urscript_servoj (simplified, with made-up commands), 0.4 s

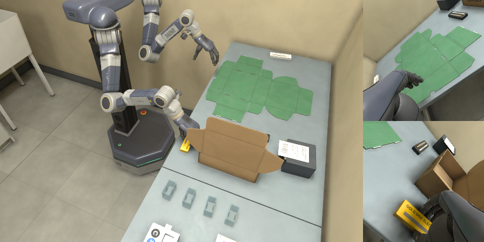R joints 57 44 -48 86 33 -77 -11, 557 -392 897, 0 -14 -99, 100 9 -1, 31, tips 15 23 124, 21 69 125, 4 69 125, -13 68 122, -28 66 110. L joints -67 46 51 114 -42 -98 -11, 458 64 988, 0 0 -100, -100 0 0, 96, tips 15 12 123, 21 -106 124, 4 -106 125, -13 -107 122, -28 -104 102. Torso joints 575. Base. Camera 801 -1036 1783, -27 61 -74, 92 40 0
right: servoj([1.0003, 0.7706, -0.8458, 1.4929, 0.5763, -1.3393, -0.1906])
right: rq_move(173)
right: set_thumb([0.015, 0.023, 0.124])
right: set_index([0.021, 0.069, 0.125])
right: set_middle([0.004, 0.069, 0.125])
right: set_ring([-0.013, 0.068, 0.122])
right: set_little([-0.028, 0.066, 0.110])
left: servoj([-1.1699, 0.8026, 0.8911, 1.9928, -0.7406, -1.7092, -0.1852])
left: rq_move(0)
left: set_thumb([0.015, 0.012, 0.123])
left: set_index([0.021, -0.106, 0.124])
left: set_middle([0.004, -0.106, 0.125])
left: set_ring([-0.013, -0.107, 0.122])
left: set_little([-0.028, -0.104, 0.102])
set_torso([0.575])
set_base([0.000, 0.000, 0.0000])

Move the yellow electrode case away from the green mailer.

right: servoj([1.0002, 0.7695, -0.8453, 1.4946, 0.5762, -1.3418, -0.1886])
right: rq_move(150)
right: set_thumb([0.016, 0.018, 0.124])
right: set_index([0.021, 0.075, 0.126])
right: set_middle([0.004, 0.074, 0.125])
right: set_ring([-0.013, 0.074, 0.122])
right: set_little([-0.028, 0.071, 0.110])
set_base([0.000, 0.000, -0.0002])
